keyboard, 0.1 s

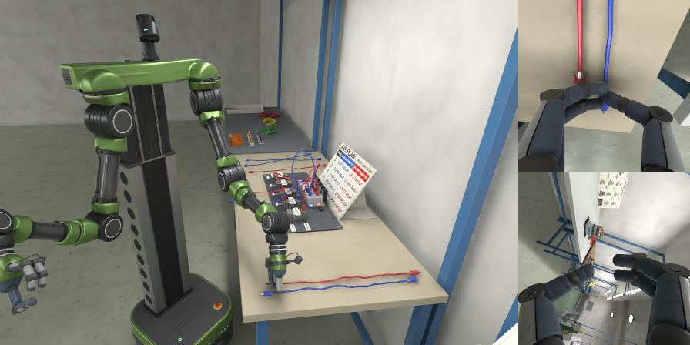R -505 523 496, 87 16 -46, 32 -91 28, 24, tips 0 -21 130, 12 20 130, -12 20 131. L 58 779 771, -4 100 2, 15 3 -99, 0, tips 0 6 130, 12 -3 131, -12 -7 131. Base. Camera 804, 0 40 91, 100 0 0

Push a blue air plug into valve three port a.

L> a1 w1 thumb 0 -3 -2 index 0 2 -2 middle 0 2 -1
